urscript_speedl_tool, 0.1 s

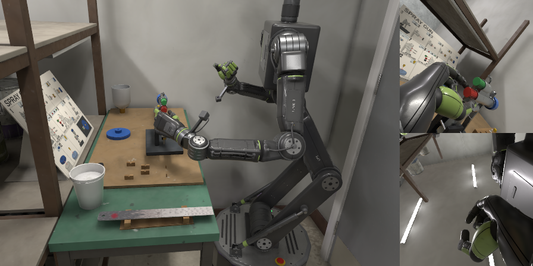R 83 228 1293, -67 -70 -24, 42 -10 -90, 5, tips 18 33 106, 18 62 108, 7 44 74, -10 40 66, -21 39 59. L -111 362 1015, -17 -2 98, 91 37 17, 14, tips 17 -30 124, 16 -72 125, 6 -45 64, -10 -43 56, -22 -42 51. Base. Camera 534, 2 40 92, 100 -4 0

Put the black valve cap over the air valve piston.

speedl(in_tool([0.000, 0.000, 0.000, 0.00, 0.00, 0.00]), a=5) # right
rq_move(242) # right
set_thumb([0.000, 0.000, 0.000]) # right
set_index([0.000, 0.000, 0.000]) # right
set_middle([0.000, 0.000, 0.000]) # right
set_ring([0.000, 0.000, 0.000]) # right
set_little([0.000, 0.000, 0.000]) # right
speedl(in_tool([0.000, 0.000, 0.000, 0.00, 0.00, 0.00]), a=5) # left
rq_move(200) # left
set_thumb([-0.005, -0.015, 0.001]) # left
set_index([-0.006, 0.033, 0.000]) # left
set_middle([0.000, 0.004, 0.025]) # left
set_ring([0.000, -0.007, -0.016]) # left
set_little([-0.001, 0.012, 0.002]) # left
set_base([0.000, 0.000, 0.00])
